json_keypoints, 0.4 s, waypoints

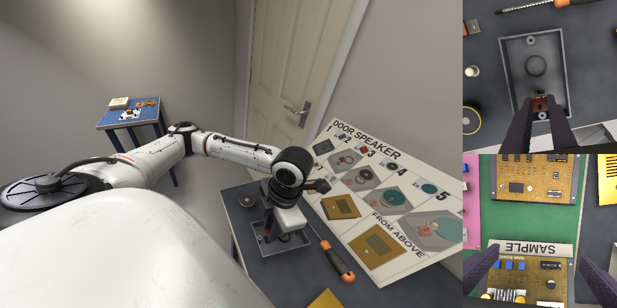R 359 -329 211, 0 0 -100, 49 87 0, 128. L 354 141 62, 0 0 -100, -49 -87 0, 23. Base. Camera 128 63 517, 53 58 -62, 73 -68 0
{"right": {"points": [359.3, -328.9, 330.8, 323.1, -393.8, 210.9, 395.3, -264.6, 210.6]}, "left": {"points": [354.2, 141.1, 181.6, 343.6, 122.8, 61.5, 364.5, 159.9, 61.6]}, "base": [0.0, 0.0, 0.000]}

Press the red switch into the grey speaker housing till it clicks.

{"right": {"points": [359.3, -328.6, 330.8, 323.2, -393.6, 211.0, 395.3, -264.3, 210.6]}, "left": {"points": [353.6, 141.6, 168.8, 345.3, 127.3, 48.8, 361.8, 156.5, 48.9]}, "base": [0.1, 0.0, 0.000]}
